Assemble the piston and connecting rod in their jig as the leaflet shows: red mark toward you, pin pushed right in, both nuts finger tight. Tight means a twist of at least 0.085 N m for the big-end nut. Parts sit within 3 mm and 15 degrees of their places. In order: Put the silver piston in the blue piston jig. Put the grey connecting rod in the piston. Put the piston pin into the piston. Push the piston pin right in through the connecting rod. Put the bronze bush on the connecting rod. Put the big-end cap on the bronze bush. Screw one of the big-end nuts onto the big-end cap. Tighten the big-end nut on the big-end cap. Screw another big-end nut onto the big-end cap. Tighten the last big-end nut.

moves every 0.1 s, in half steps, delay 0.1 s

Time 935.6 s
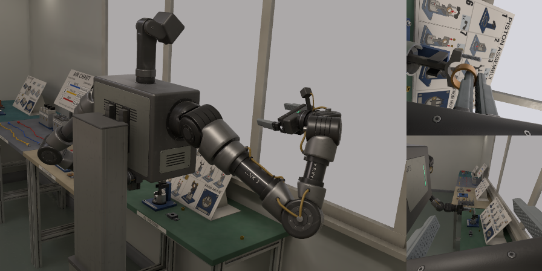C515 R559573604443507582576467556110e572623522 L454685760576501565501400500005e357644696

L502498499
L500500500
hold
L509504508
L523508522499498498500
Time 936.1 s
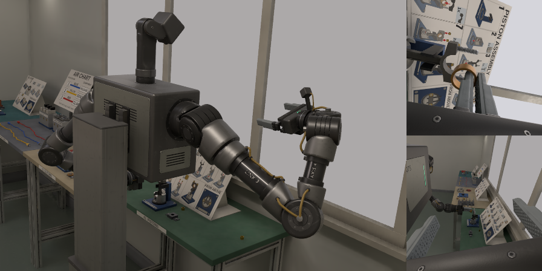C515 R559573604443507582576467556110e572623522 L455685760576501565501400500005e357644696

L532512530
L530512529
L520512519
L511512509
L502512501500500500511
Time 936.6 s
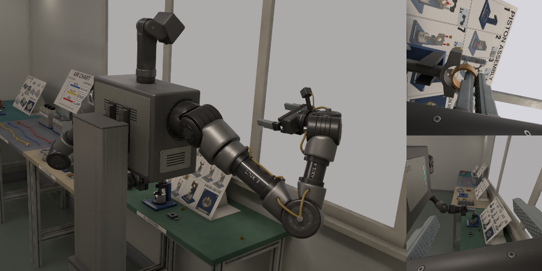C515 R559573604443507582576467556110e572623522 L461688766576500565500400500005e364649699

L500512500
L500510500
hold
hold
hold
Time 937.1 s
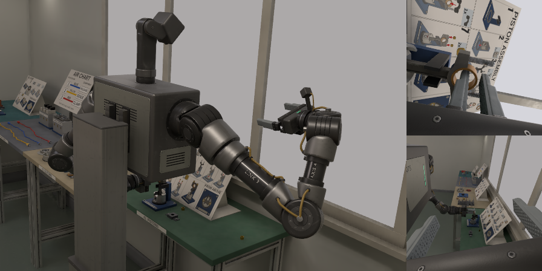C515 R559573604443507582576467556110e572623522 L461690766576500565500400500016e365650698

hold
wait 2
L481500485
L462500472499500502500
L458504479493496511500
L465506500483492520500
